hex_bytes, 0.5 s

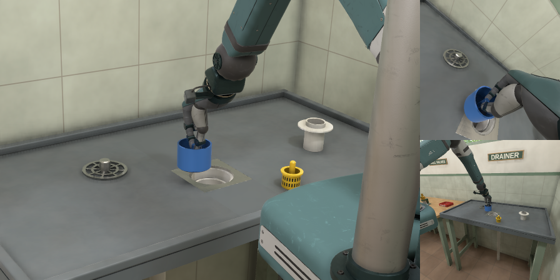R -5 543 1306, 0 100 0, -45 0 89, 0, tips 15 37 124, 16 58 125, 7 45 62. Base. Camera 1473, 2 38 93, 100 -4 0

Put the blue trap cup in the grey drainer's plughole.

60F8A68ED8027FE8E3FFF800800800800800800800800800800800800
